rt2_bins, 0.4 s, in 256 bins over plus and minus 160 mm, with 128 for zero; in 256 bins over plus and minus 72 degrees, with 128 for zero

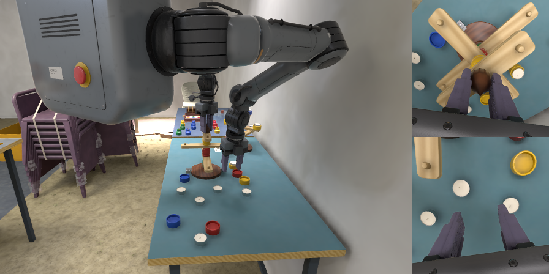R 407 -148 924, 9 11 -99, 77 -64 0, 50. L 520 37 1021, 0 0 -100, 96 -28 0, 28. Base. Camera -364 -499 1336, 81 49 -33, 52 -85 1

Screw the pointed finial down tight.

0 128 128 128 128 128 128 120 128 128 128 128 128 46 219 128 128 128
